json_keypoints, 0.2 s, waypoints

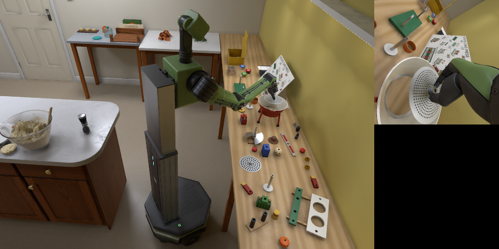R 737 -20 193, 35 -29 -89, 64 77 0, 7, tips 16 31 124, 16 62 125, 6 45 63, -10 42 56. Base. Camera -482 -1034 1116, 36 69 -63, 89 -46 2
{"arm": {"points": [694.8, 14.6, 299.4, 727.9, -31.0, 192.6, 745.3, -10.0, 192.5], "thumb": [15.8, 31.5, 124.0], "index": [16.1, 62.4, 125.3], "middle": [6.3, 45.0, 63.2], "ring": [-10.0, 42.1, 56.1]}, "base": [0.0, 0.0, 0.000]}

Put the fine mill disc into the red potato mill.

{"arm": {"points": [691.5, 13.4, 267.2, 728.2, -29.7, 160.9, 741.1, -14.4, 161.0], "thumb": [16.5, 44.4, 120.4], "index": [17.8, 49.2, 121.1], "ring": [-10.0, 41.3, 56.6]}, "base": [0.1, 0.0, 0.000]}
